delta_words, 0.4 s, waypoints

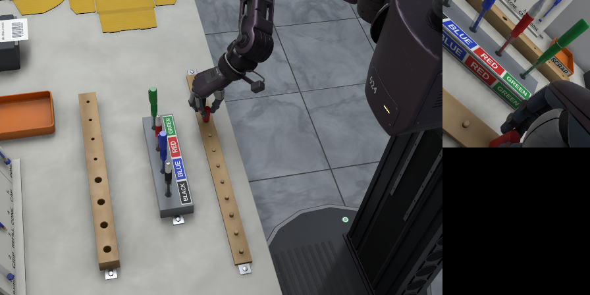R 33 1096 935, 0 100 0, -98 0 -22, 9, tips 12 26 105, 21 46 106, 5 49 105, -8 34 52, -18 33 47. Base. Camera 1146, 5 80 60, 100 -6 0

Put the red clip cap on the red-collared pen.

R left 13 up 60 near 13 close 9t501506499i499496499m500498499r500501499l500501500 B500500500
